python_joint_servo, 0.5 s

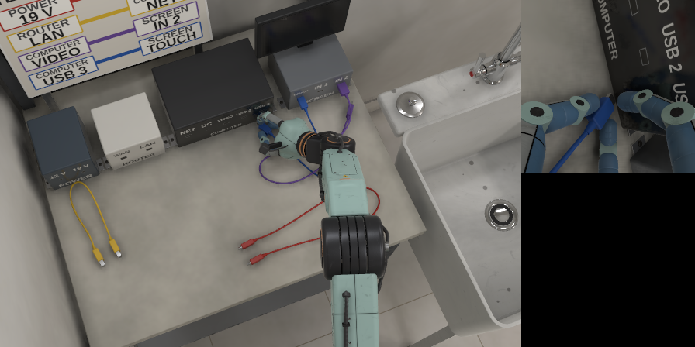R joints 28 43 86 -85 -38 117, 661 -207 19, 76 24 -61, 55 -73 39, 21, tips 0 -18 146, 17 9 147, -16 9 147. Torso joints 182. Base. Camera 83 145 1454, 31 -18 -93, -48 -88 1
arm.servo_j([0.486, 0.744, 1.508, -1.490, -0.666, 2.041])
arm.gripper.move(0.021)
arm.move_thumb(0.000, -0.018, 0.146)
arm.move_index(0.017, 0.009, 0.147)
arm.move_middle(-0.016, 0.009, 0.147)
torso.move(0.182)
base.move(0.000, 0.000, 0.000)

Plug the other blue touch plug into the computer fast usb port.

arm.servo_j([0.487, 0.753, 1.508, -1.480, -0.668, 2.027])
arm.gripper.move(0.016)
arm.move_thumb(0.000, -0.019, 0.146)
arm.move_index(0.008, 0.005, 0.147)
arm.move_middle(-0.016, 0.010, 0.147)
